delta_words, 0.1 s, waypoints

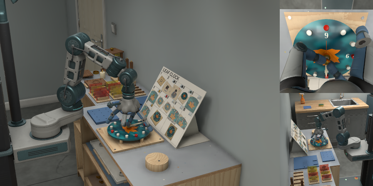R -54 828 1599, 0 100 1, 35 0 94, 10, tips 0 -14 127, 114 0 146, 0 15 127, -113 0 147. Base. Camera 871, 0 38 93, 100 0 0

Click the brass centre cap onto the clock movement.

R right 1 near 1 close 1t500501499i500500500m500499499r500500500 B500500500
